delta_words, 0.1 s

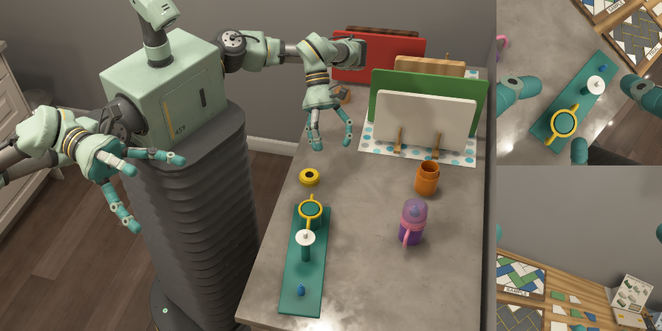R -233 662 615, 82 14 -56, -54 -12 -83, 142, tips 0 -82 147, 71 41 147, -71 41 147. L 116 939 981, 8 72 -68, -46 -58 -67, 79, tips 0 50 147, 40 -23 147, -40 -23 147. Base. Camera 1259, -6 71 70, 100 9 0

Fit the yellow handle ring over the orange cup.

R right 0 tipaway 0 L left 15 down 59 near 1 tipaway 11 ccw 13 tipleft 5 open 2t500499499i502499500m498499500 B500500500
